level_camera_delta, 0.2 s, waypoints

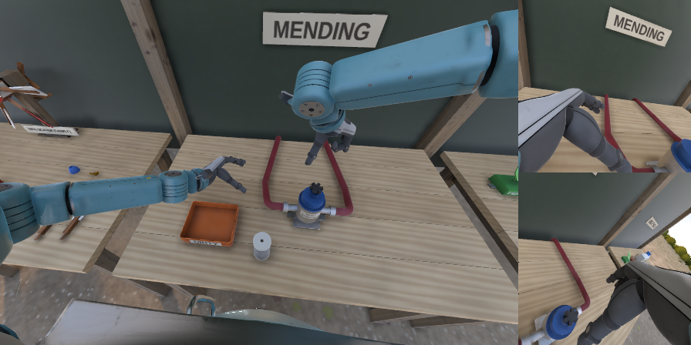R 180 349 363, 0 100 0, 92 0 40, 71, tips 15 -12 123, 15 105 124, 6 43 75. L -56 489 410, 82 57 7, 9 0 -100, 96, tips 15 12 123, 21 -106 124, 4 -106 125. Base. Camera 681, 0 76 65, 100 0 0

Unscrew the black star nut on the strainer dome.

R500521500500500500484t500511501i500485501m500500500 L500500500 B500500500
